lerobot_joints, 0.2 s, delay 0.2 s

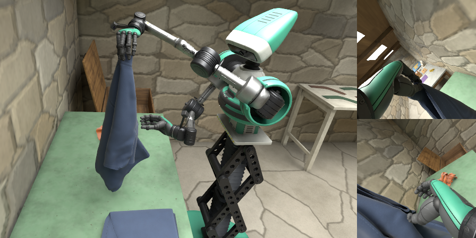R joints 36 -2 -74 88 -57 -115 170, 471 28 1153, 100 -1 -5, -1 -100 0, 57, tips 15 11 124, 21 83 126, 4 83 126, -13 84 122, -28 85 109. L joints 119 -24 -120 16 59 -114 73, 570 89 1467, 9 59 -80, -35 -74 -58, 0, tips 16 -37 126, 21 -51 126, 7 -49 126, -12 -47 122, -28 -49 109. Torso joints 428. Base. Camera 566 1079 1750, -21 -86 -47, -98 18 11
{"right_j1.pos": 36.1, "right_j2.pos": -2.3, "right_j3.pos": -74.3, "right_j4.pos": 87.6, "right_j5.pos": -57.2, "right_j6.pos": -115.1, "right_j7.pos": 169.6, "right_grip.pos": 60, "right_thumb_x.pos": 15.0, "right_thumb_y.pos": 10.7, "right_thumb_z.pos": 124.4, "right_index_x.pos": 21.3, "right_index_y.pos": 83.1, "right_index_z.pos": 125.5, "right_middle_x.pos": 4.3, "right_middle_y.pos": 83.0, "right_middle_z.pos": 125.6, "right_ring_x.pos": -12.6, "right_ring_y.pos": 83.9, "right_ring_z.pos": 121.8, "right_little_x.pos": -27.6, "right_little_y.pos": 85.2, "right_little_z.pos": 109.1, "left_j1.pos": 118.6, "left_j2.pos": -23.6, "left_j3.pos": -120.2, "left_j4.pos": 16.0, "left_j5.pos": 59.3, "left_j6.pos": -114.3, "left_j7.pos": 72.8, "left_grip.pos": 0, "left_thumb_x.pos": 15.8, "left_thumb_y.pos": -37.0, "left_thumb_z.pos": 125.5, "left_index_x.pos": 21.0, "left_index_y.pos": -51.4, "left_index_z.pos": 126.0, "left_middle_x.pos": 7.3, "left_middle_y.pos": -49.2, "left_middle_z.pos": 126.3, "left_ring_x.pos": -12.4, "left_ring_y.pos": -46.7, "left_ring_z.pos": 121.9, "left_little_x.pos": -27.6, "left_little_y.pos": -49.0, "left_little_z.pos": 109.4, "t1.pos": 428.0, "forward.pos": 0.0, "left.pos": 0.0, "turn_left.pos": 0.0}

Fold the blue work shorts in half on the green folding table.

{"right_j1.pos": 37.5, "right_j2.pos": -2.7, "right_j3.pos": -72.7, "right_j4.pos": 88.9, "right_j5.pos": -56.6, "right_j6.pos": -114.9, "right_j7.pos": 167.0, "right_grip.pos": 60, "right_thumb_x.pos": 15.2, "right_thumb_y.pos": 10.4, "right_thumb_z.pos": 124.4, "right_index_x.pos": 21.3, "right_index_y.pos": 83.3, "right_index_z.pos": 125.5, "right_middle_x.pos": 4.3, "right_middle_y.pos": 82.1, "right_middle_z.pos": 125.6, "right_ring_x.pos": -12.6, "right_ring_y.pos": 83.9, "right_ring_z.pos": 121.8, "right_little_x.pos": -27.6, "right_little_y.pos": 85.0, "right_little_z.pos": 109.0, "left_j1.pos": 118.7, "left_j2.pos": -23.6, "left_j3.pos": -120.2, "left_j4.pos": 16.0, "left_j5.pos": 59.3, "left_j6.pos": -114.3, "left_j7.pos": 72.8, "left_grip.pos": 0, "left_thumb_x.pos": 21.2, "left_thumb_y.pos": -79.7, "left_thumb_z.pos": 101.7, "left_index_x.pos": 18.8, "left_index_y.pos": -26.9, "left_index_z.pos": 114.2, "left_middle_x.pos": 4.7, "left_middle_y.pos": -37.0, "left_middle_z.pos": 119.3, "left_ring_x.pos": -12.4, "left_ring_y.pos": -47.4, "left_ring_z.pos": 121.9, "left_little_x.pos": -27.8, "left_little_y.pos": -49.5, "left_little_z.pos": 109.4, "t1.pos": 428.0, "forward.pos": 0.0, "left.pos": 0.0, "turn_left.pos": 0.0}
